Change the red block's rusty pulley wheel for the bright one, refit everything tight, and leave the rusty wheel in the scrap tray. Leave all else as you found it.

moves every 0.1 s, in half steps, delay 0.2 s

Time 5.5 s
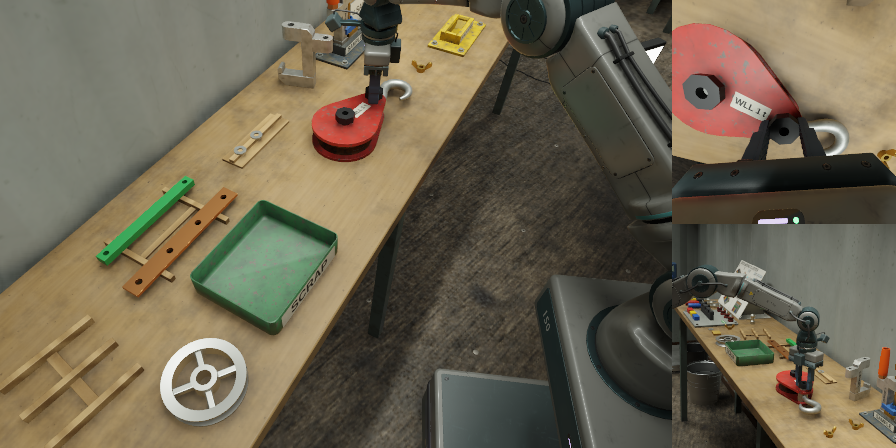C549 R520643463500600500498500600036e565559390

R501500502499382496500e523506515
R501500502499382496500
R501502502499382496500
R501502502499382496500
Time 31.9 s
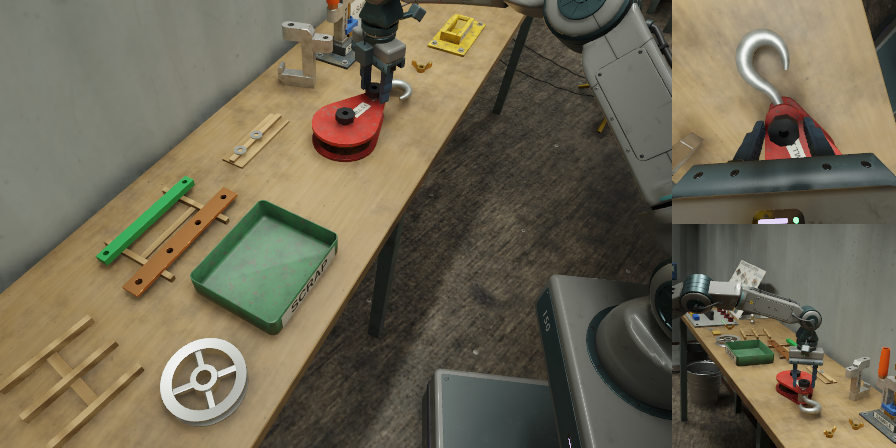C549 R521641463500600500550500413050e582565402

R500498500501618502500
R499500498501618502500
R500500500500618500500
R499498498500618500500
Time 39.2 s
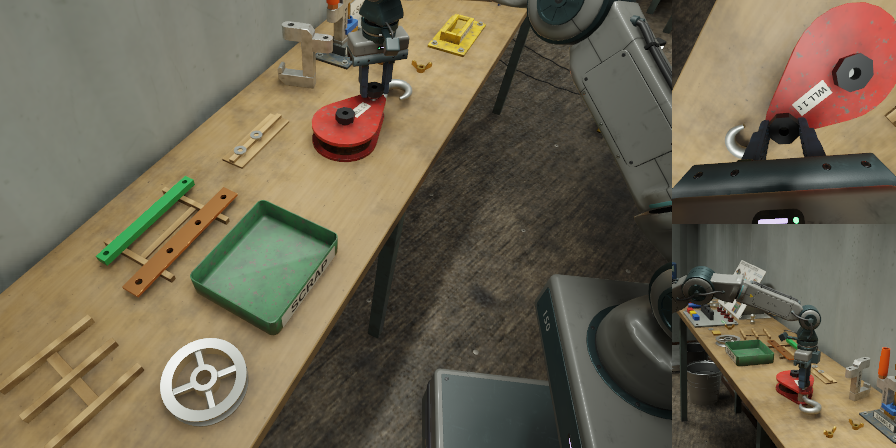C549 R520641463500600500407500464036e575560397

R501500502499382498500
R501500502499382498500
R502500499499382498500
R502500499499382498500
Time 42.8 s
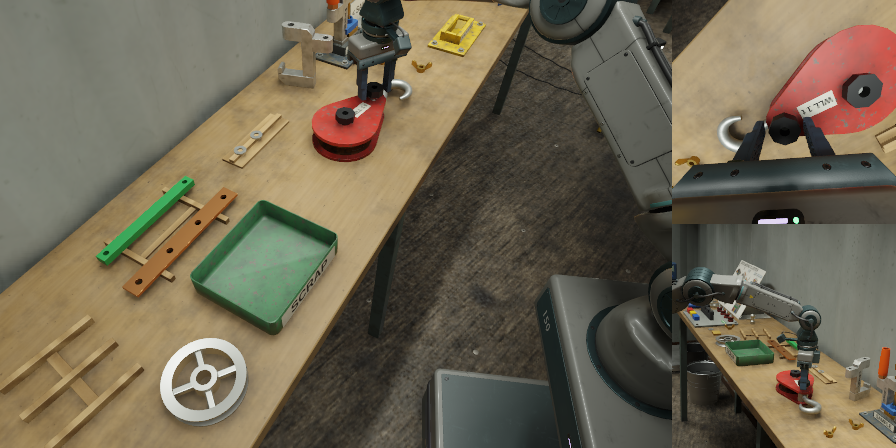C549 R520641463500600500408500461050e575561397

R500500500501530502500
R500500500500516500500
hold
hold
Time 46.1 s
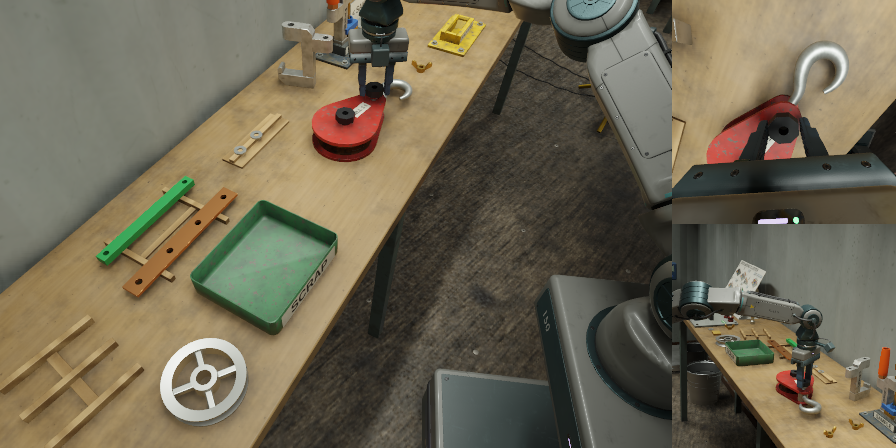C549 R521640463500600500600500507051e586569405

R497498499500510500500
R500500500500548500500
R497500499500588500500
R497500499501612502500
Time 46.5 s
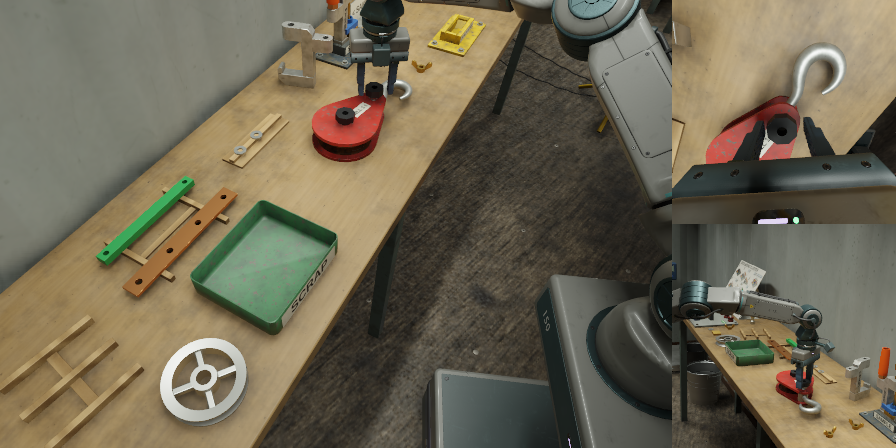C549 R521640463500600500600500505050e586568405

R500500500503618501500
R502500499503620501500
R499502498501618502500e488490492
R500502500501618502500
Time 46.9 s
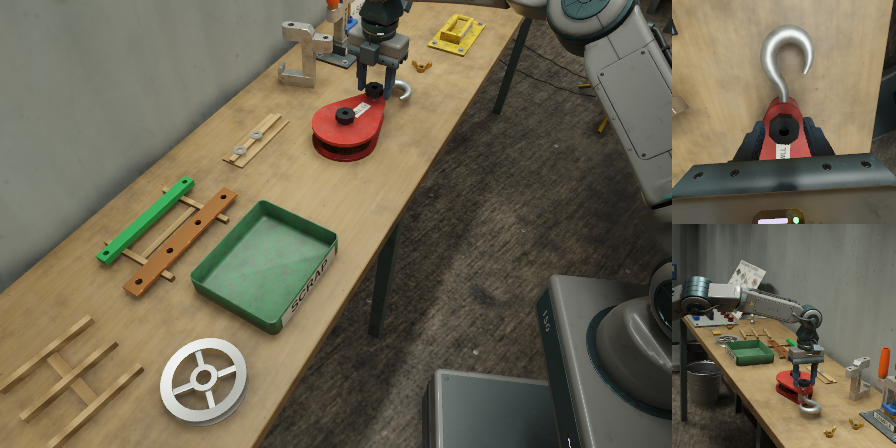C549 R520640463500600500579500439050e583566403

R500502500500618500500
R499500498500618500500
R498502501501618502500e488492490
R501500502503618501500
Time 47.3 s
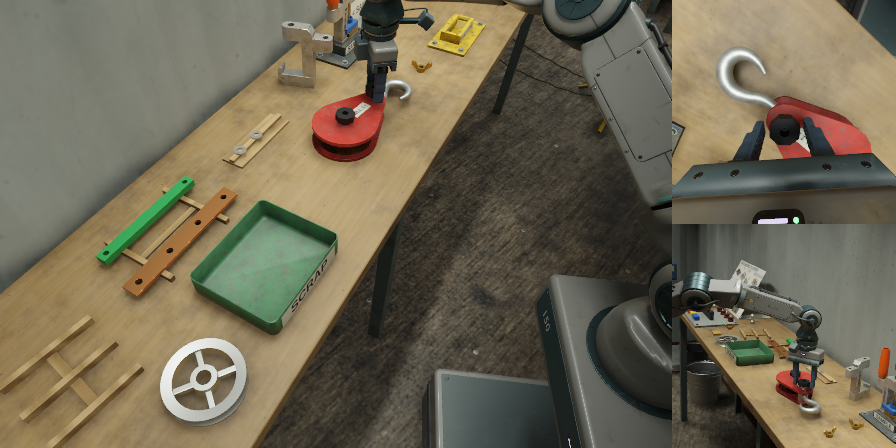C549 R521641463500600500508500400050e580563401

R500500500503618501500
R499498498501618502500
R500500500501614502500
R500498500500590500500
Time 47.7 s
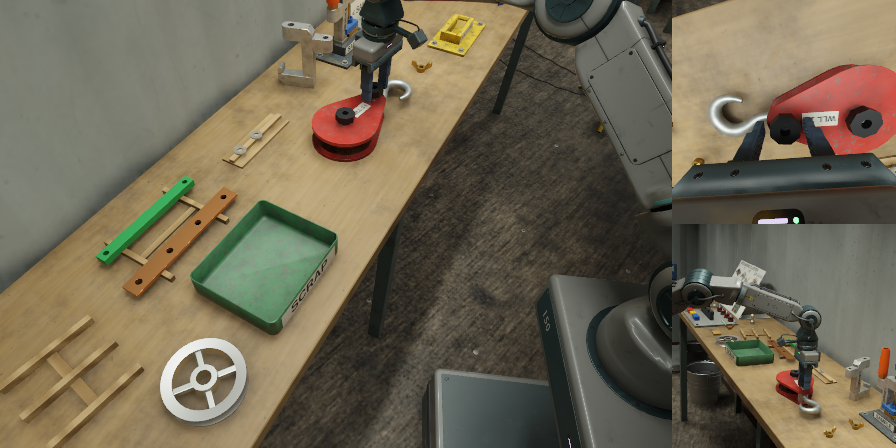C549 R520641463500600500431500427050e577561398

R499498498500562500500
R500500500500538500500e500500500
R500500500500522500500
R500500500500510500500
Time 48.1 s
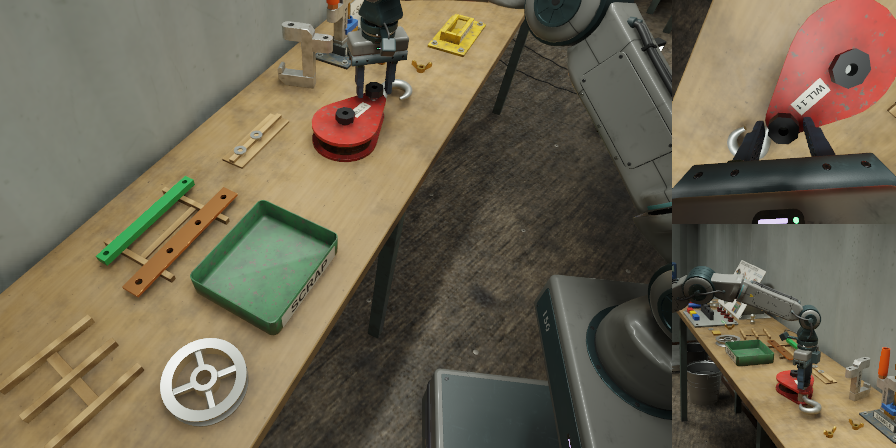C549 R520641463500600500401500483050e573560396

hold
hold
R500502500500500500460
R500502500500500500460
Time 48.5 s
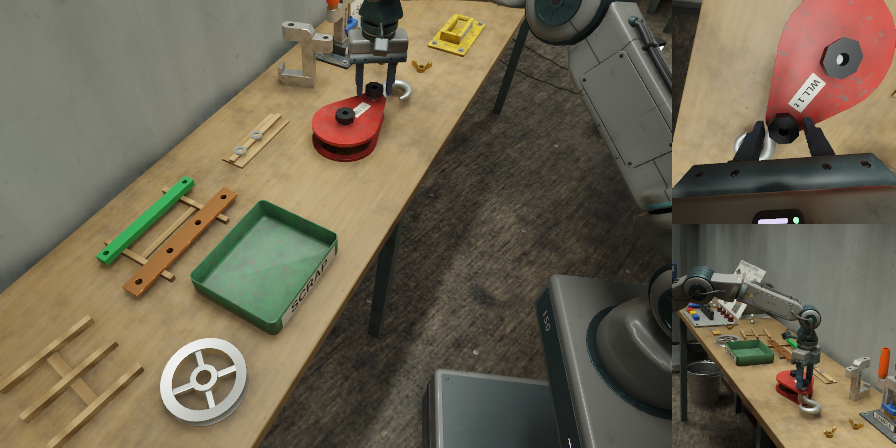C549 R520641463500600500400500494050e574560396

R500500500500500500463
hold
R500500500500492500500
R500500500500454500500
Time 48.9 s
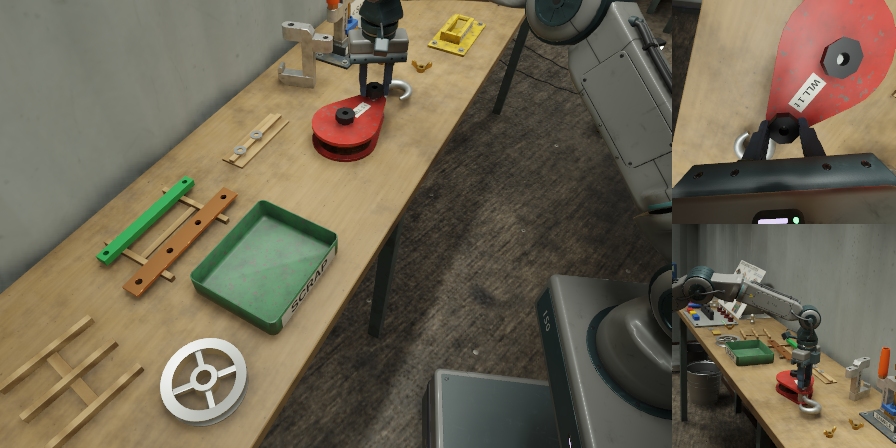C549 R520641463500600500400500494036e574560396

R500500500500410500500
R502500499499386498500
R502500499499382498500
R502500499499382498500e521512516
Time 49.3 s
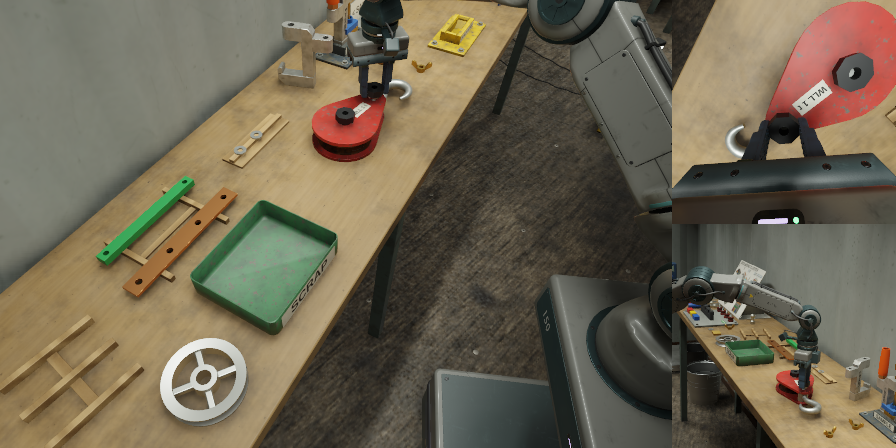C549 R520641463500600500407500464036e575560397

R502500499497382499500
R502500499499382498500
R502498499499382498500
R503498501499382498500
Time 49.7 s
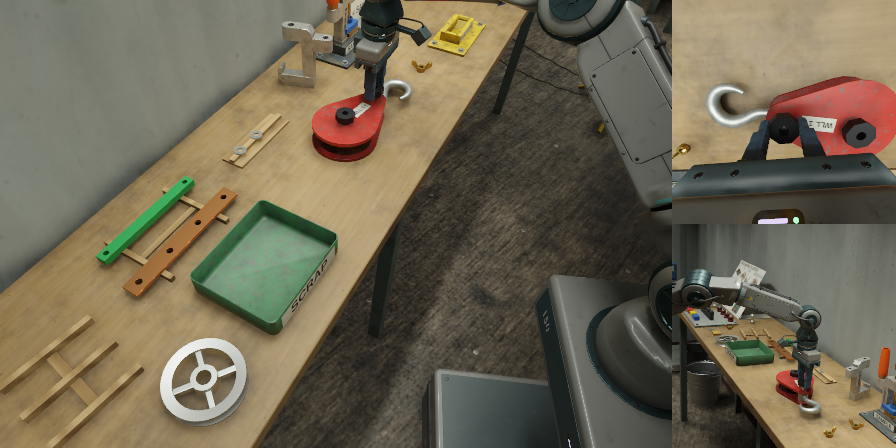C549 R520641463499600500464500407036e579562400

R503498501499382496500
R503500501499382498500e516516515
R503500501499382498500
R503498501499382498500
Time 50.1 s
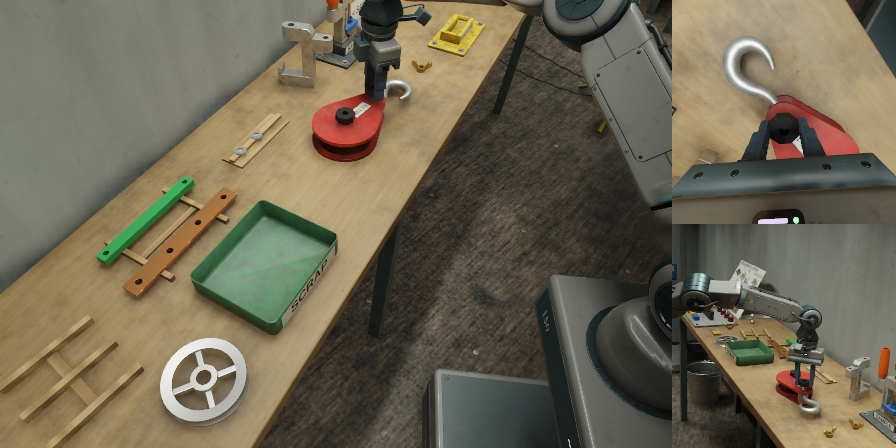C549 R520640462500600499545500411036e581565402

R503498501499386498500
R503498501500404500500
R503498501500428500500
R503500501502460499500e509508507
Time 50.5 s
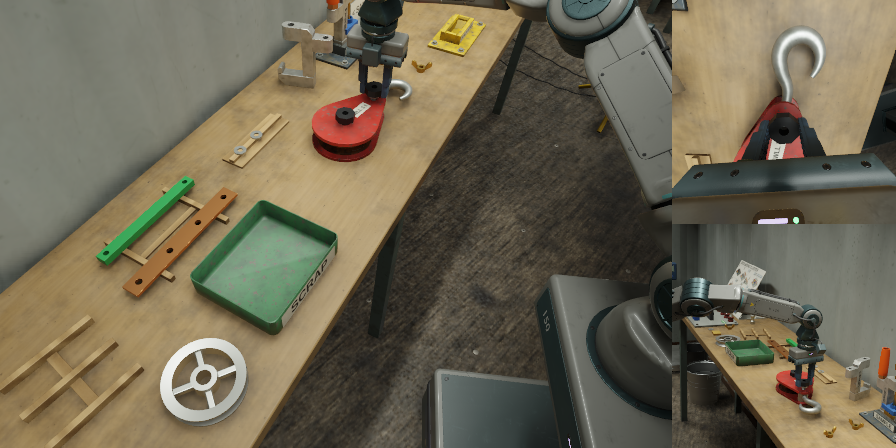C549 R520640462500600499596500473036e584567404

hold
hold
hold
R503498501500502500514
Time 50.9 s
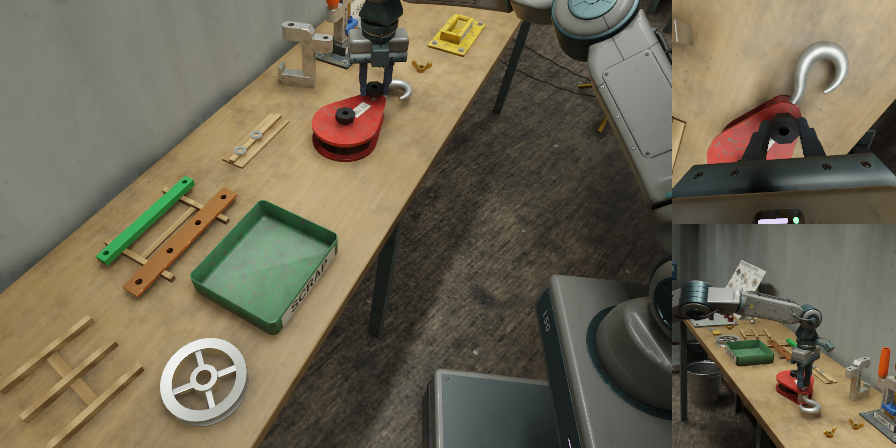C549 R520640462500600500600500507036e586569405

hold
hold
hold
R498500501500524500500
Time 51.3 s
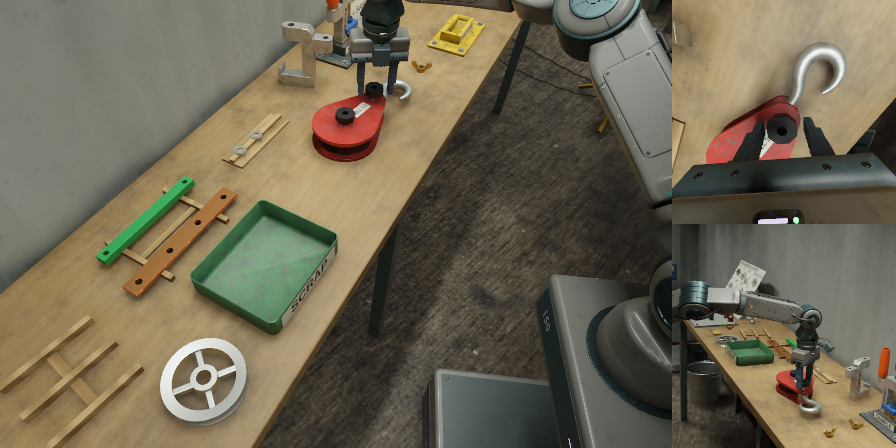C549 R521640463500600500600500506050e586569405

R500500500500568500500
R500500500500604500500
R499500498503618501500
R497502499503618501500
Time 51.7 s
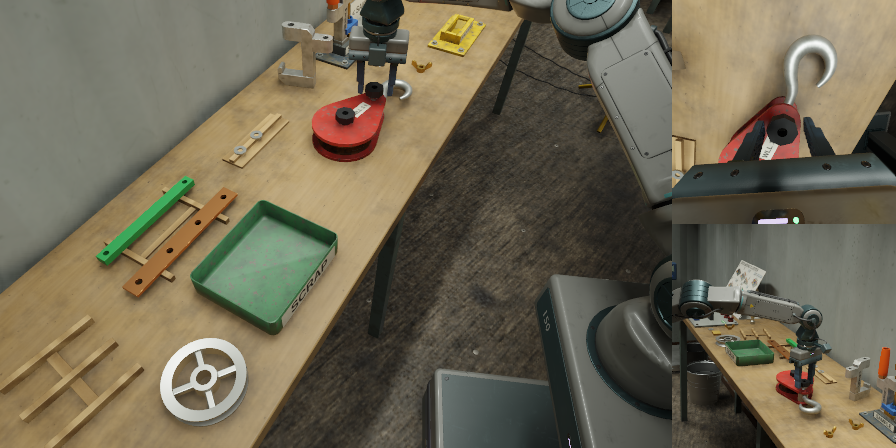C549 R521640463500600500597500476050e585568405

R500500500501618502500
R500502500501618502500
R500500500500618500500e488492492
R497500499500618500500
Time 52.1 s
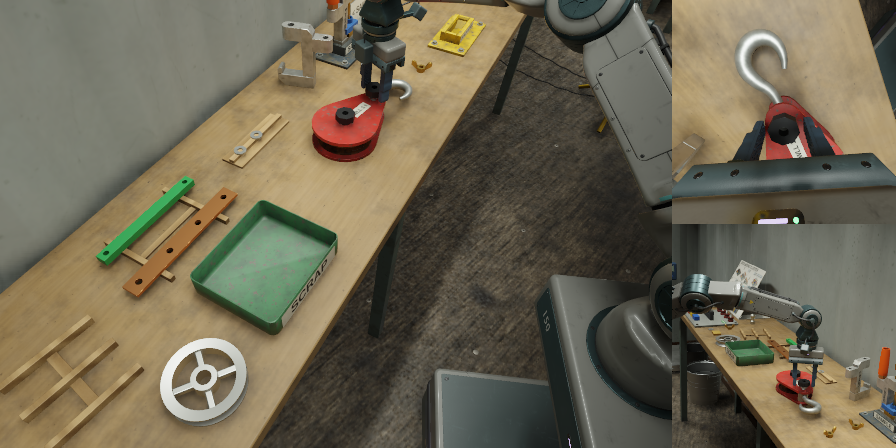C549 R521641463500600500547500412050e582565402

R500502500501618502500
R500502500503618501500
R499500498503618501500
R500500500501618502500
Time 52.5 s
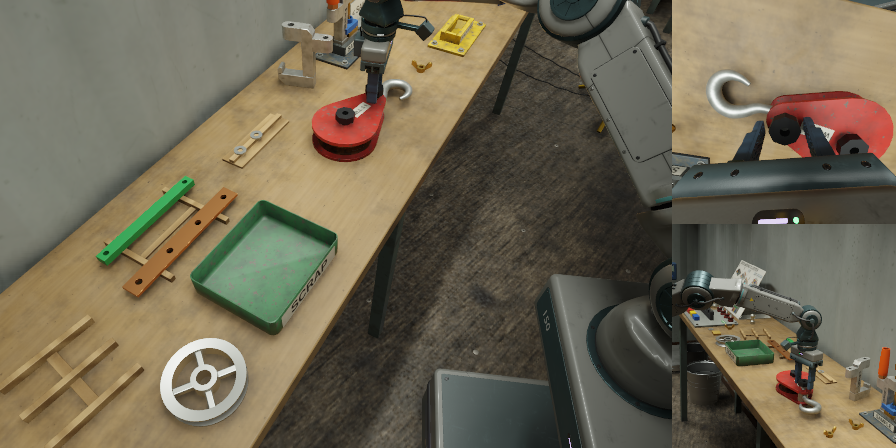C549 R520641463500600500467500406050e579563400

R500500500501618502500e486494490
R500498500501604502500
R499498498500578500500
R500498500500550500500
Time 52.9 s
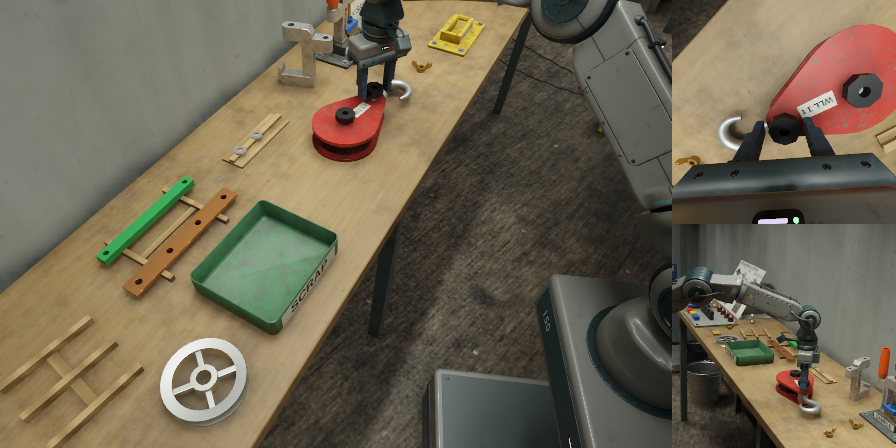C549 R520641463500600500408500461050e576560397

R500500500500528500500
R500500500500514500500
hold
hold
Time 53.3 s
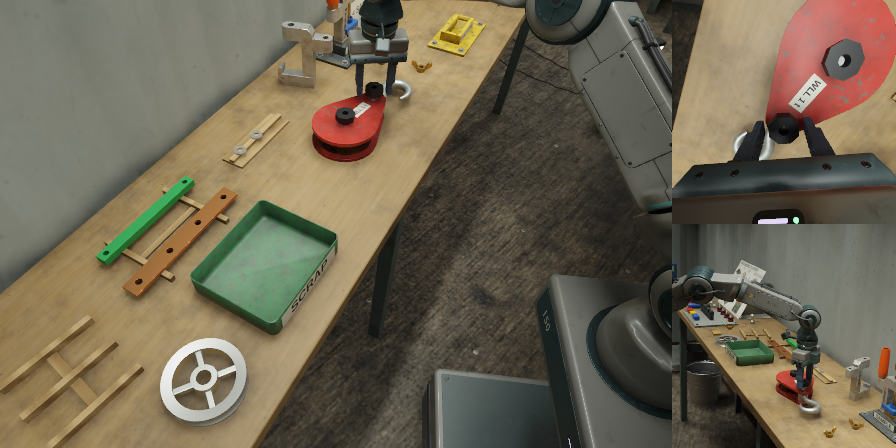C549 R520641463500600500400500492050e574560396

hold
R500500500500500500460
R500500500500500500460
R500500500500500500460
R500500500500500500490
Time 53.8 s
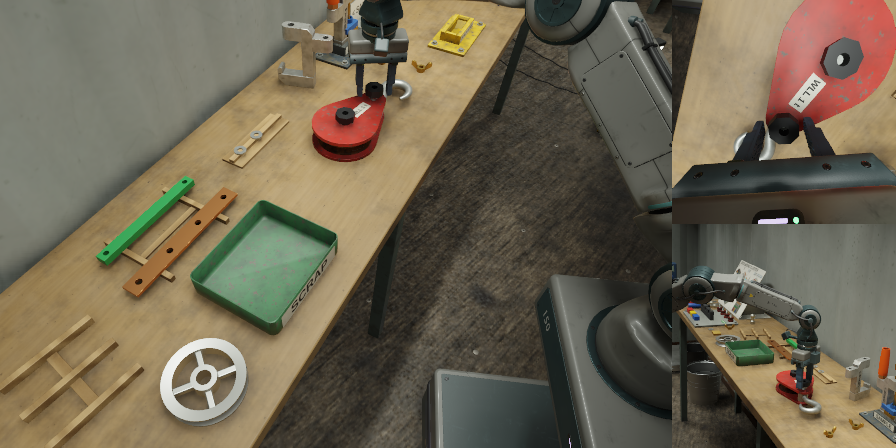C549 R520641463500600500400500494046e573560396

R500500500500476500490
R500500500500430500490
R502500499500396500500
R502500499499384498500
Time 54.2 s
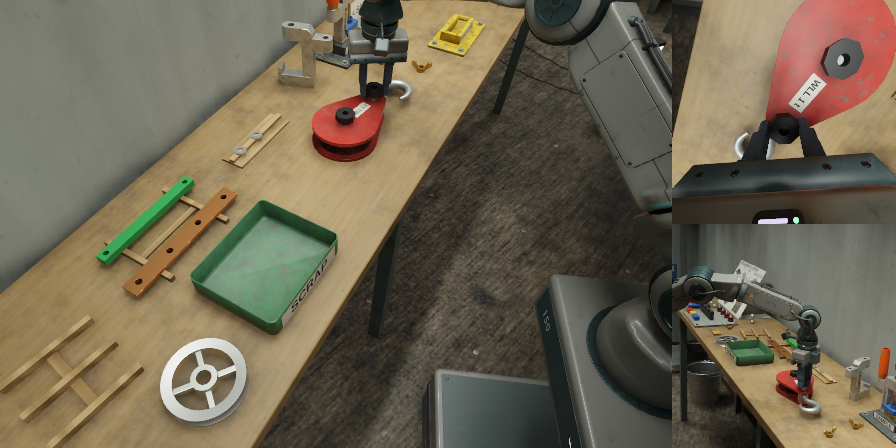C549 R520641463500600500401500488036e574560396

R500500500499382498500e522514517
R502500499497382499500
R503500501497382499500
R502498499499382498500
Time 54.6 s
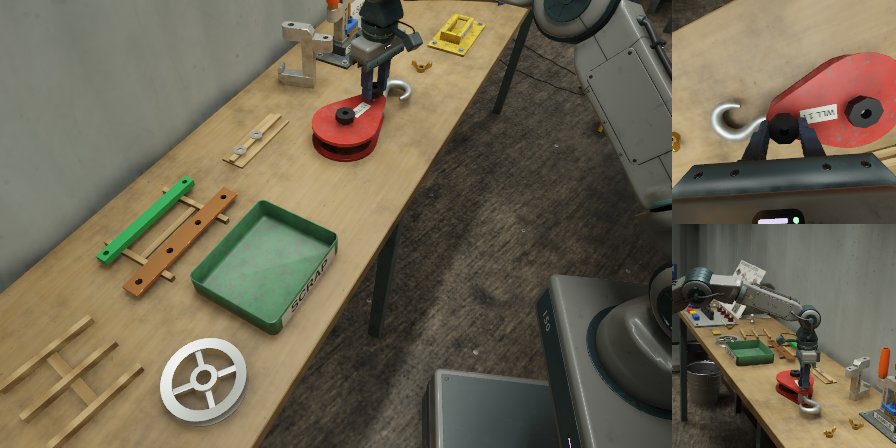C549 R520641463500600500437500422036e577561398

R502498499499382498500
R502498499499382498500
R503500501499382498500e516516513
R503500501499382498500
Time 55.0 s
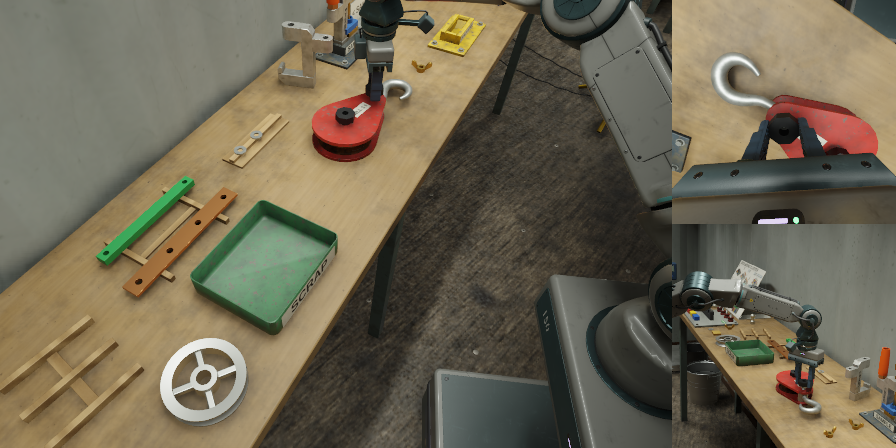C549 R520641463500600500515500401036e581564401

R503498501499382498500
R503498501499382498500
R503498501499394498500
R503498501500414500500e513512512
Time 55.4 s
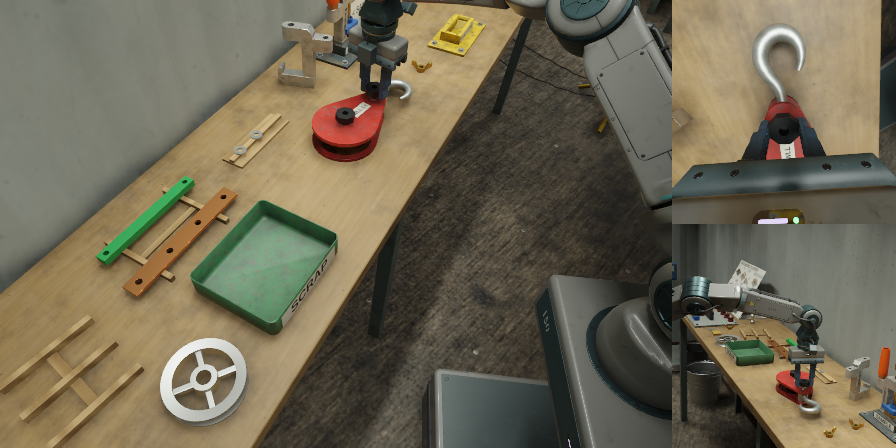C549 R520640462500600499584500445036e583566403

R503498501500444500500
R503500501500474500500
hold
hold
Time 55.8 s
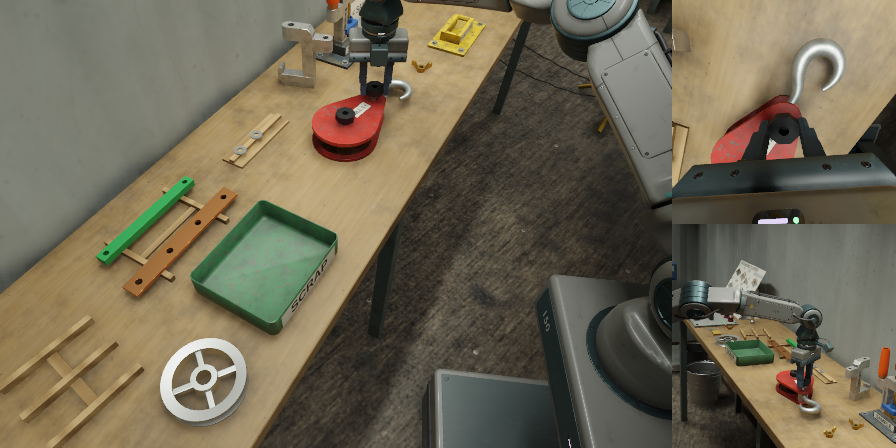C549 R520640462500600500600500503036e586569405

hold
R503500501502500499514
hold
hold
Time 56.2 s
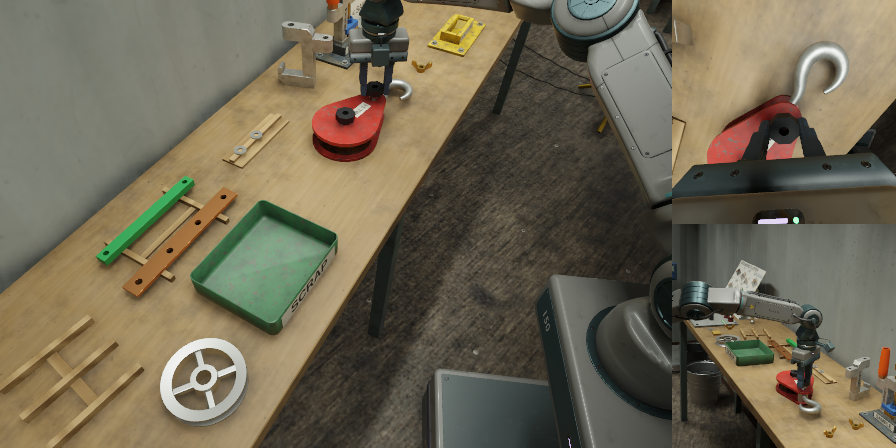C549 R520640463500600500600500507037e586569405

hold
R497500499500526500500
R497498499500570500500
R497498499501604502500
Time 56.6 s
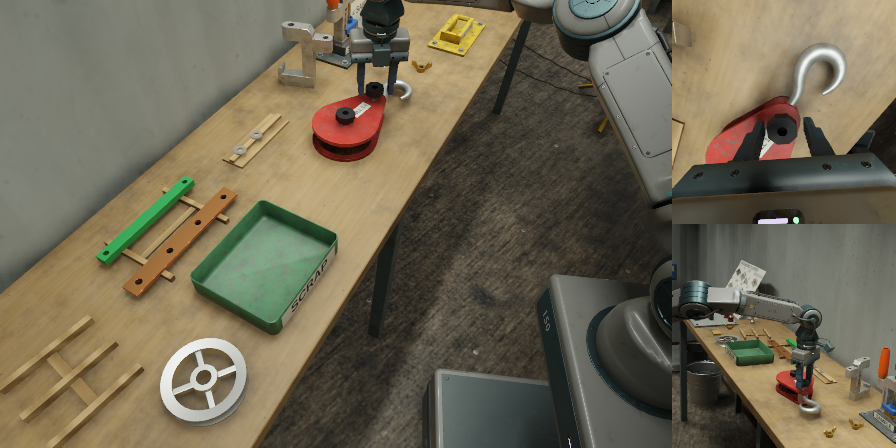C549 R521640463500600500600500506050e586568405

R499500498501616502500
R502502499501618502500
R500502500500618500500e488492492
R498502501500618500500
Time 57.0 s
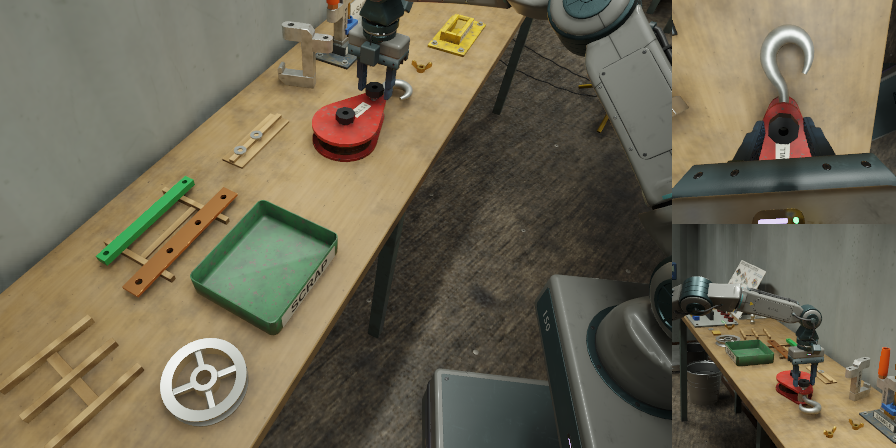C549 R521640463500600500579500439050e584566403

R500502500503618501500
R500500500503618501500
R499500498501618502500
R498502501501618502500
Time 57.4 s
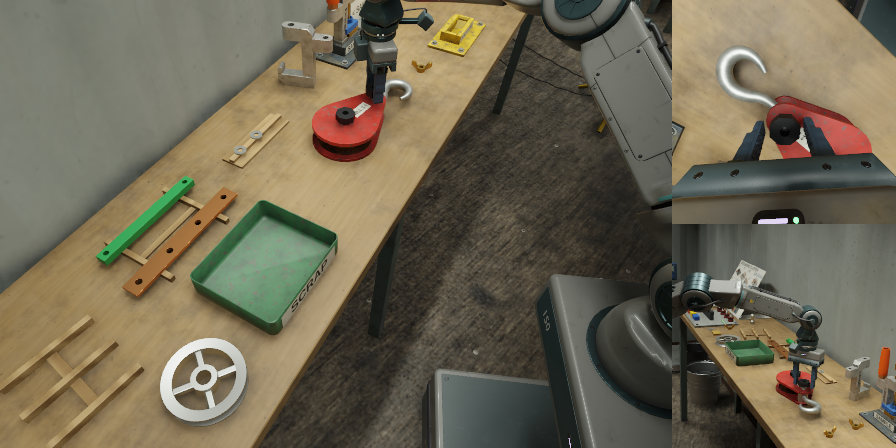C549 R520641463500600500508500400050e581564401

R500500500500618500500e486494490
R499498498500618500500
R500500500501618502500
R500498500503604501500
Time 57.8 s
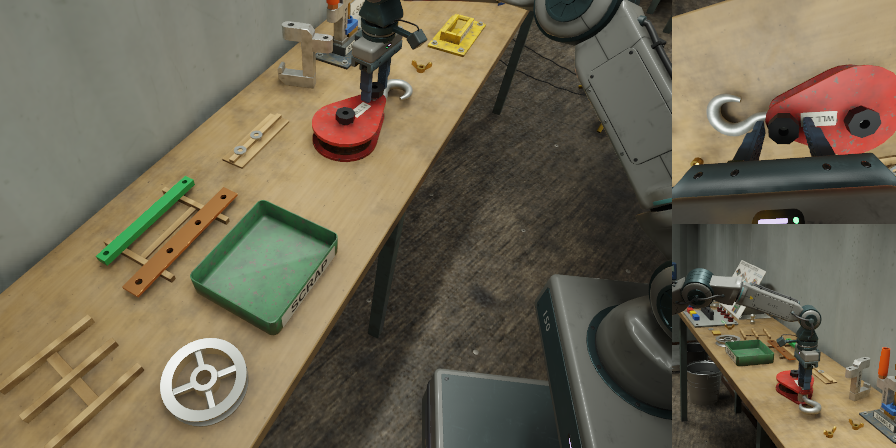C549 R520641463500600500432500427050e577561399

R500498500501578502500
R500500500500550500500
R500500500500528500500
R500500500500514500500
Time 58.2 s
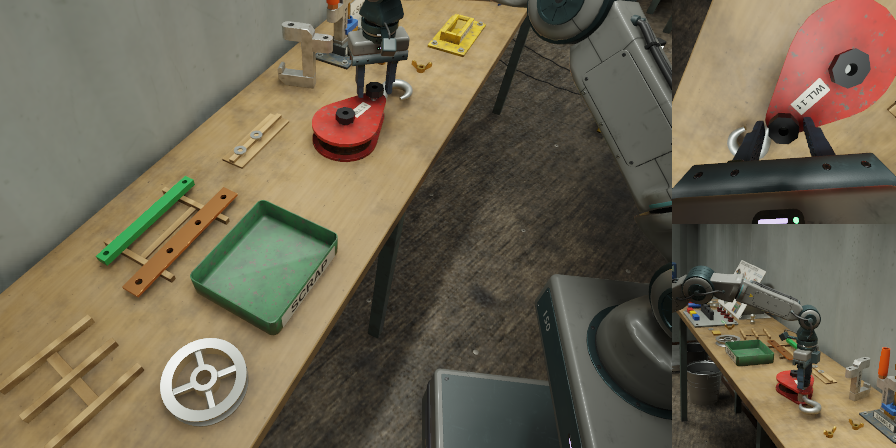C549 R520641463499600500401499484050e574560396

R500498500500506500500
hold
R499500498
R502500499500500500460
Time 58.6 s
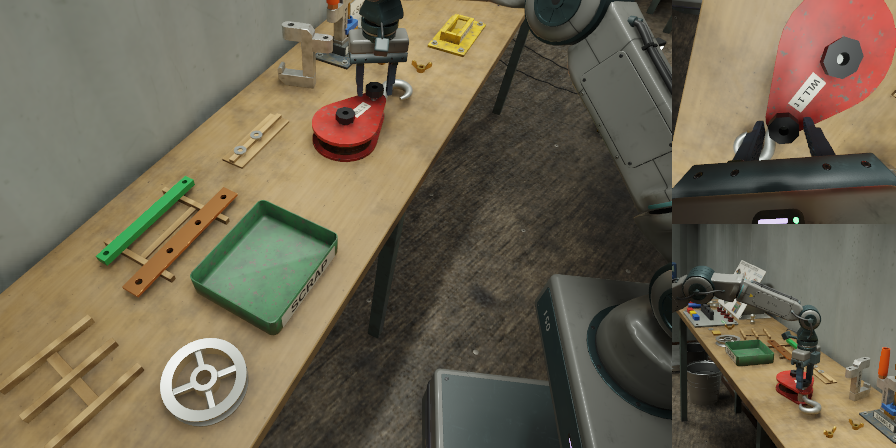C549 R520641463500600500400500494050e573560396

R500500500500500500460
R500500500500500500464
hold
R500500500500474500500
R500500500500430500500
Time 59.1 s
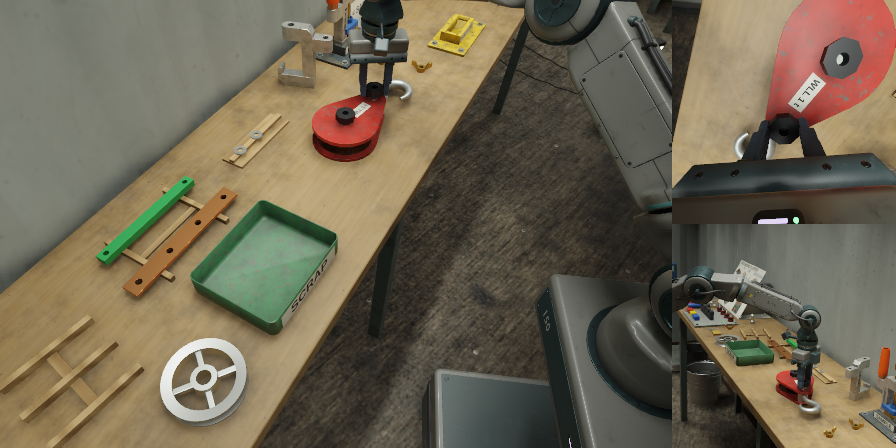C549 R520641463500600500400500494036e573560396

R500500500499396498500e525510514
R502500499499384498500
R502500499497382499500
R500500500497382499500
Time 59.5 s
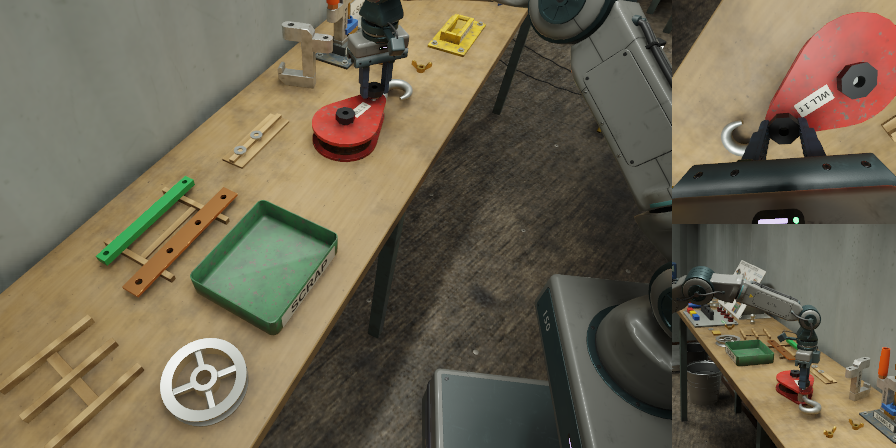C549 R520641463500600500411500454036e576560397

R500500500499382498500
R500498500499382498500
R500498500499382498500
R501498502497382499500e518516513
